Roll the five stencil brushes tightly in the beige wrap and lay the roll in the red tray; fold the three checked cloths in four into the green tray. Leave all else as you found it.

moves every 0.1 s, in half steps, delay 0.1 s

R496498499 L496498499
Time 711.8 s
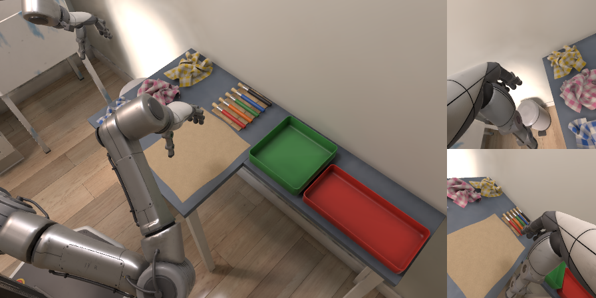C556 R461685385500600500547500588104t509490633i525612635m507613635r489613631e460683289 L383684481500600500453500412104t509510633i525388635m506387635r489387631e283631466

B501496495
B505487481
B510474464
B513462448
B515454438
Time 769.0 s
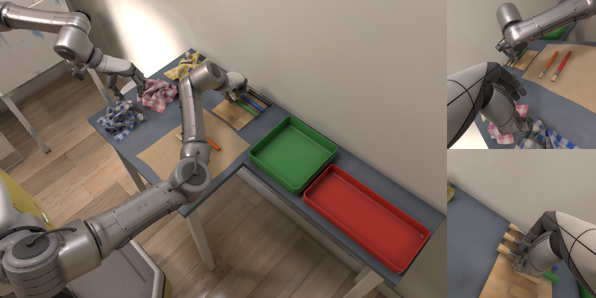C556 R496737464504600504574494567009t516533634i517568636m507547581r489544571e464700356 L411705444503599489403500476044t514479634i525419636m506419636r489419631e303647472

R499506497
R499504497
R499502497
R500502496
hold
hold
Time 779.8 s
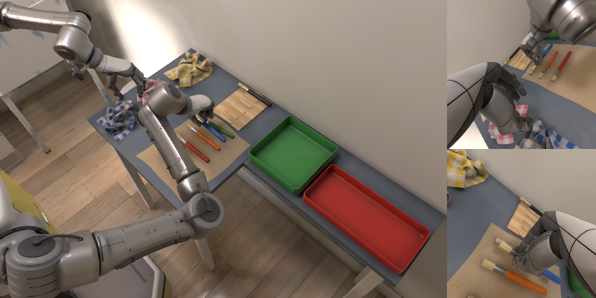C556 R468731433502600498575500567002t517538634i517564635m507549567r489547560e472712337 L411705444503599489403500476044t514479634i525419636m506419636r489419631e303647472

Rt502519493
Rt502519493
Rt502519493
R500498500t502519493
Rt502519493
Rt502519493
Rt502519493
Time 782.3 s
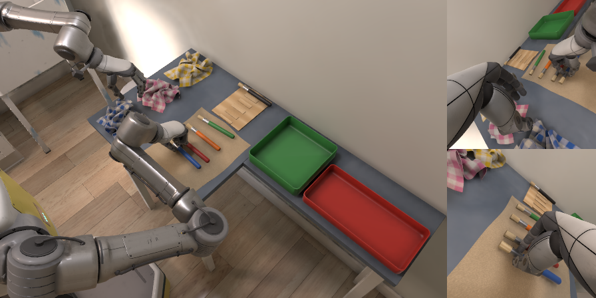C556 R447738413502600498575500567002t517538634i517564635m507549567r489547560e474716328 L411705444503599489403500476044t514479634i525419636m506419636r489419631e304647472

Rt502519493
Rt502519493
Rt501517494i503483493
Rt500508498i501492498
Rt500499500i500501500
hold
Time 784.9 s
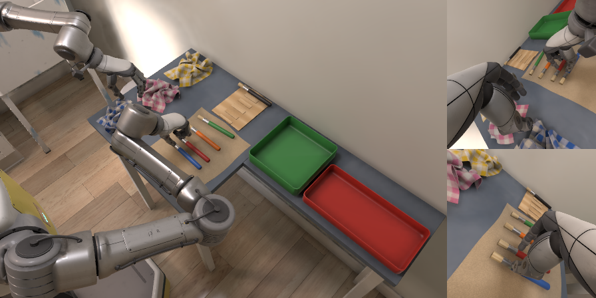C556 R449730417502600498575500567013t515530634i516571636m507547580r489544571e481700331 L411705444503599489403500476044t514479634i525419636m506419636r489419631e304647472

R528486528t500496500i500503500
R529494530t500499500i499500500
R531496531t500496500i500504500
R531498531503498499500t500499500i500501500
R531498531t499497500i500504500
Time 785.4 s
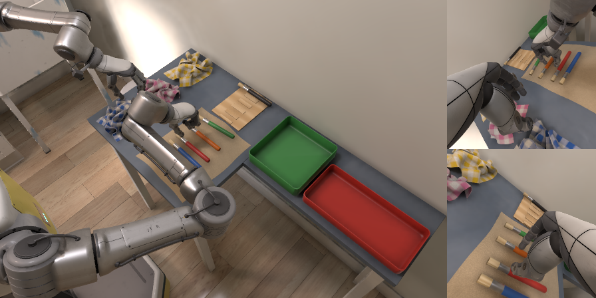C556 R458728426502600498574500567018t515526634i516575636m507547580r489544571e481696333 L411705444503599489403500476044t514479634i525419636m506419636r489419631e303647472

R531498531t500499500i500501500
R531496531t500496500i500504500
R531496531t500499500i500500499
R529496530504500501500t500497500i500503500
R529498530t500499500i500501500e498488512
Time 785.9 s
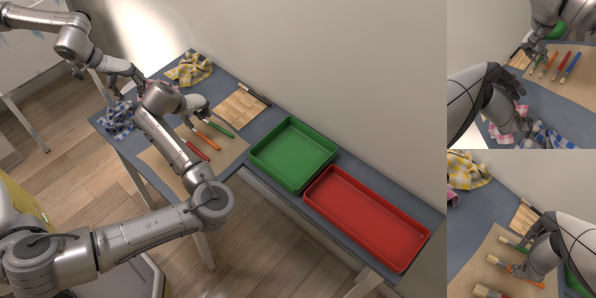C556 R465728434502600498574500567022t514524634i516577635m507547580r489544571e480695336 L411705444503599489403500476044t514479634i525419636m506419636r489419631e303647472

R531498531t500496500i500504500
R531496531t500499500i500501500
R531496531503500499500t500496500i500504500
R531496531t500499500i500501500
R531498531t500496500i500504500
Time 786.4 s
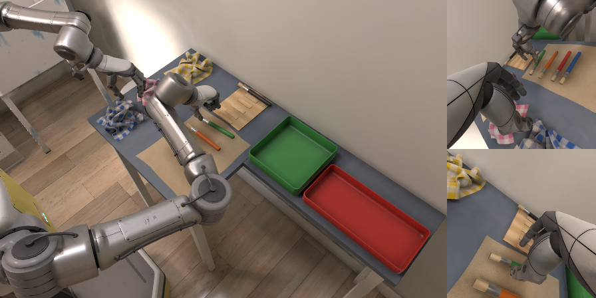C556 R474728442502600499574500567028t514520634i516582635m507547580r489544571e479692340 L411705444503599489403500476044t514479634i525419636m506419636r489419631e303647472

R529498530t500499500i500501500
R532498529t500496500i500504500
R531496531t500499500i500501500
R531496531504500500500t500496500i500504500
R529496530t500499500i500501500
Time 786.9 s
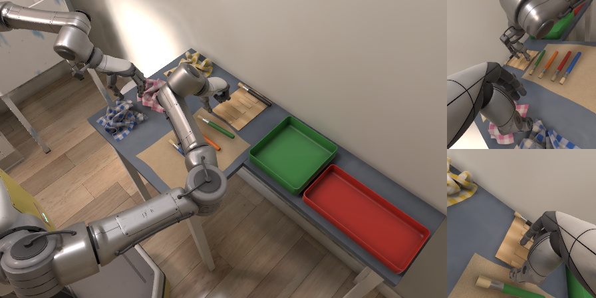C556 R482727451501600500574499567033t513517634i516585635m507547580r489544571e476690346 L411705444503599489403500476044t514479634i525419636m506419636r489419631e303647472

R532498529t500496500i500504500
R531498531t500499500i500501500e484486526
R531496531t500496500i500504500
R531496531t500499500i500501500
R529498530t499496500i500504500
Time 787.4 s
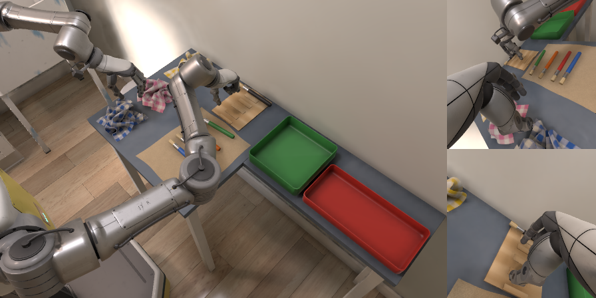C556 R490727460501600500574499567039t512513634i516589635m507547580r489544571e472686352 L411705444503599489403500476044t514479634i525419636m506419636r489419631e303647472

R530498528503500499500t500499500i500501500
R527504525t499496500i500504500
R524508522t500499500i500501500
R519514518502500501500t499495500i500504500
R516518514t500498500i500501500
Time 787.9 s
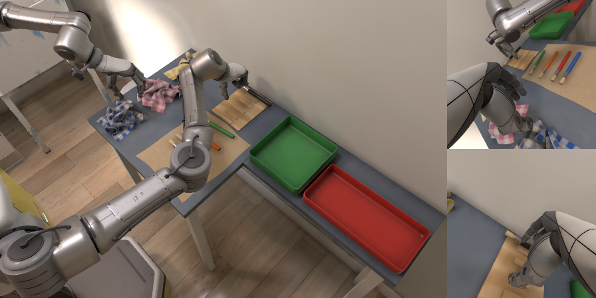C556 R497729467501600501574499567044t512509634i516593635m507547580r489544571e466685360 L411705444503599489403500476044t514479634i525419636m506419636r489419631e303647472

R512516509t499495500i500504500
R507510505t499494500i500507500
R504502501t499491500i500510500
Rt498490500i500510500
Rt498490500i500509500
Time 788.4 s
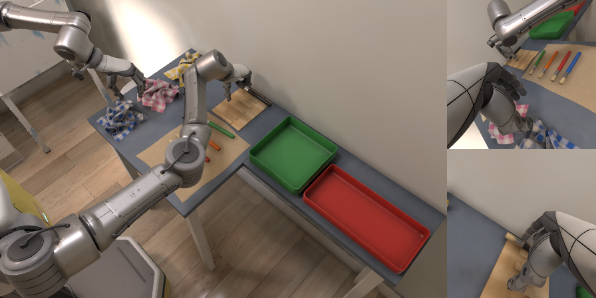C556 R499732469501600501574499567061t510499634i516604635m507547580r489544571e464685362 L411705444503599489403500476044t514479634i525419636m506419636r489419631e303647472

R500498496t499491499i500508499
hold
hold
hold
R499500497
R499502497
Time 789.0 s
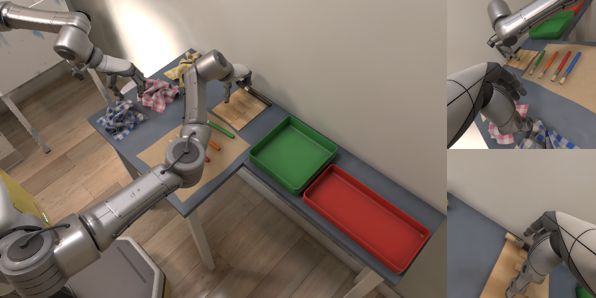C556 R499732469501600501574498567074t509490633i516612634m507547580r489544571e464685362 L411705444503599489403500476044t514479634i525419636m506419636r489419631e303647472

R499504497
R500506496
R500508496
R501510498
R501510498
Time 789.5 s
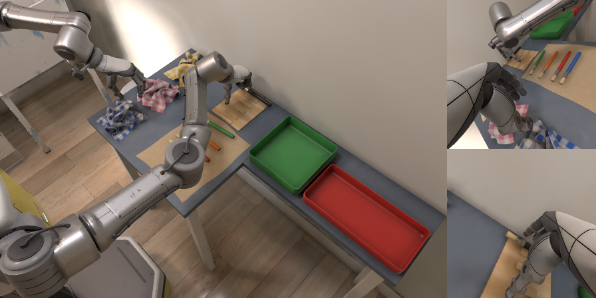C556 R499734469501600501574498567074t509490633i516612634m507547580r489544571e463687362 L411705444503599489403500476044t514479634i525419636m506419636r489419631e303647472

R499510497
R500508496
R500508496
R500506496
R499506497
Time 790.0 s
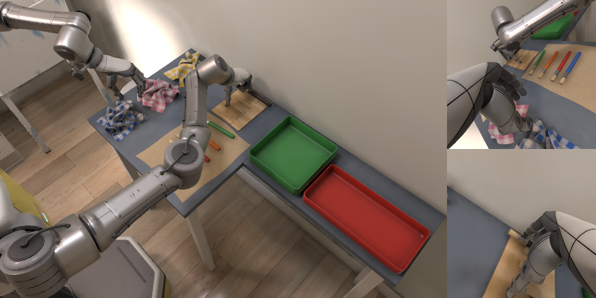C556 R499737469501600501574498567074t509490633i516612634m507547580r489544571e462688363 L411705444503599489403500476044t514479634i525419636m506419636r489419631e303647472

R499504497
R500504496
hold
R500498496
hold
hold
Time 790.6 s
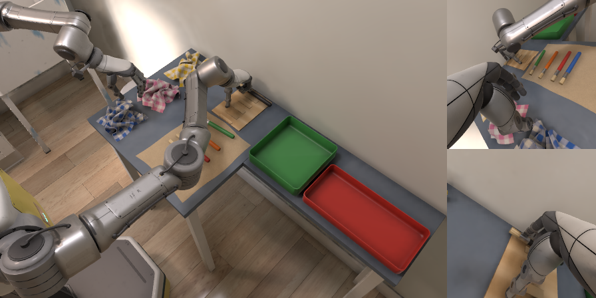C556 R499738469501600501574498567074t509490633i516612634m507547580r489544571e462689363 L411705444503599489403500476044t514479634i525419636m506419636r489419631e303647472

Rt500502500i500499500
Rt500502501
Rt500504501i500498501
Ri500498501
Rt501504500i500495501
Rt500504501i500494502
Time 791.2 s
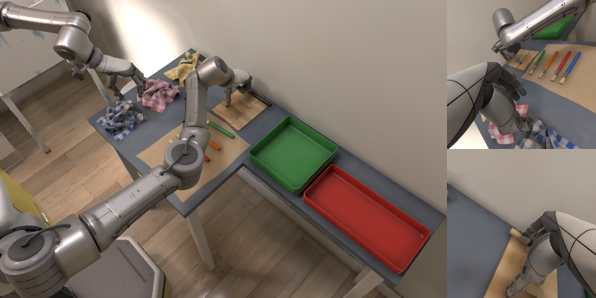C556 R499738469501600501574499567069t509493634i516609635m507547580r489544571e462689363 L411705444503599489403500476044t514479634i525419636m506419636r489419631e303647472

R499496497t500510502i500489502m500500498r500500498
Rt500516503i500484503m500500496r500500497
Rt500518502i501482502r500500497
R500498496t500516501i501484501m500500497r500500497
R500496496t499512500m500500497r500500497
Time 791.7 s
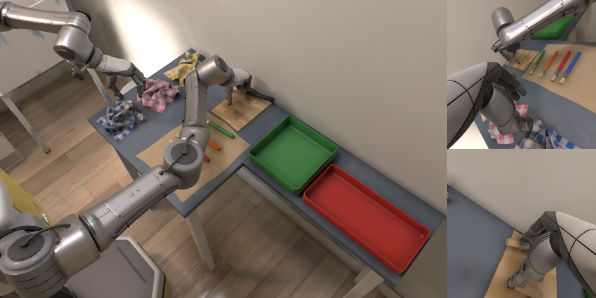C556 R499738469501600501574499567043t511509636i517588638m507547576r489544568e462688363 L411705444503599489403500476044t514479634i525419636m506419636r489419631e303647472

R501496496t498509499i500495499m500500497r500500497
R501494496t498506499i500497499m500500497r500500497
R500494496t499494498i499507498m500500499r500500499
Rt499496498i499506498m500500507r500499506
Rt499493498i499508498m500500507
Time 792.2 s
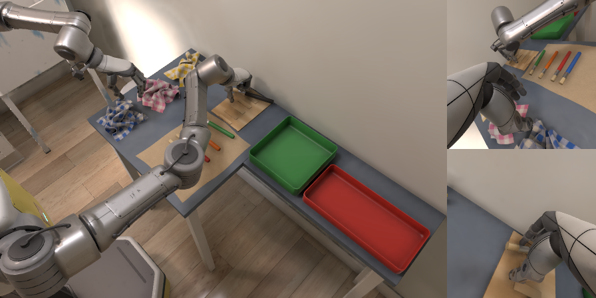C556 R499737469501600501574498567040t512512634i516589636m507546576r489543568e463688363 L411705444503599489403500476044t514479634i525419636m506419636r489419631e303647472

Rt499494499i500507499m500501506r500500506
Rt499495500
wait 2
Rt501502500i500498500
Rt500502500i500496500
Rt500498500i500499500
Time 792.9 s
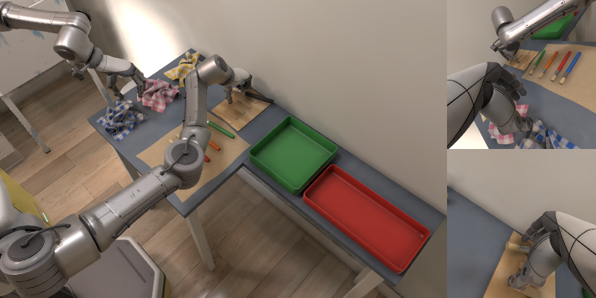C556 R499737469501600501574498567047t512508634i516593635m507547580r489543572e463688363 L411705444503599489403500476044t514479634i525419636m506419636r489419631e303647472

Rt500501500i500499500
R501498498t500503500i500496500r500500499
R503500499t500498500i500499500r500500499
R503500499t500501500i500497500r499500500
R503498499t501503500i500497500r500500501
